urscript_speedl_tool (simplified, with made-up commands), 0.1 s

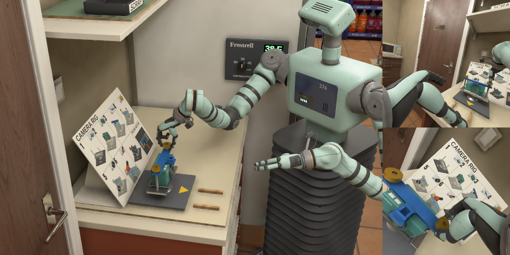R -94 788 1326, 0 100 1, -98 0 19, 14, tips 13 21 104, 12 59 105, 6 36 61. L 236 769 1174, -73 45 52, 65 25 71, 81, tips 13 10 103, 18 -89 104, 3 -89 105. Base. Camera 952, 0 48 88, 100 1 0

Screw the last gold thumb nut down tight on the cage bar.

right: speedl(in_tool([0.000, 0.000, 0.000, 0.00, 0.00, 0.00]), a=5)
right: rq_move(189)
right: set_thumb([-0.019, -0.006, 0.000])
right: set_index([0.016, 0.009, 0.001])
right: set_middle([0.000, 0.000, 0.000])
left: speedl(in_tool([0.000, 0.000, 0.000, 0.00, 0.00, 0.00]), a=5)
left: rq_move(0)
left: set_thumb([0.000, 0.000, 0.000])
left: set_index([0.000, 0.000, 0.000])
left: set_middle([0.000, 0.000, 0.000])
set_base([0.000, 0.000, 0.00])
